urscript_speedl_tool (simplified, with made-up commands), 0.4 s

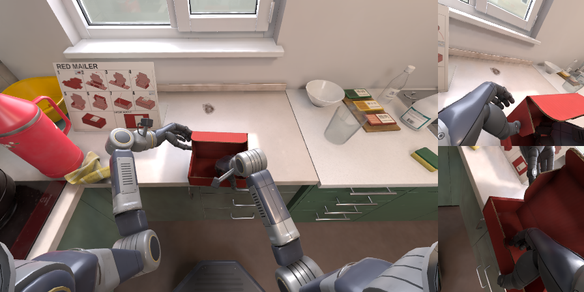R 29 644 342, 10 99 -8, -58 12 81, 69, tips 15 5 125, 21 85 126, 4 92 125, -13 90 121, -27 91 109. L -106 537 441, 81 58 -8, -6 -5 -100, 39, tips 14 -20 124, 21 -74 125, 4 -74 125, -13 -74 121, -27 -76 109. Base. Head 0 52. Camera 1467, 0 79 62, 100 0 0

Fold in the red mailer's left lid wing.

right: speedl(in_tool([0.000, 0.000, 0.000, 0.00, 0.00, 0.00]), a=5)
right: rq_move(49)
right: set_thumb([0.000, 0.000, 0.000])
right: set_index([0.001, 0.006, -0.004])
right: set_middle([-0.001, -0.005, -0.001])
right: set_ring([0.000, 0.000, 0.000])
right: set_little([0.000, 0.000, 0.000])
left: speedl(in_tool([0.054, -0.002, 0.068, 0.07, 0.27, 0.10]), a=5)
left: rq_move(173)
left: set_thumb([-0.001, -0.022, -0.003])
left: set_index([0.000, 0.012, 0.000])
left: set_middle([0.000, 0.007, 0.000])
left: set_ring([0.000, 0.017, 0.000])
left: set_little([0.000, 0.017, 0.000])
set_base([0.000, 0.000, 0.000])
set_head([0.00, 0.00])
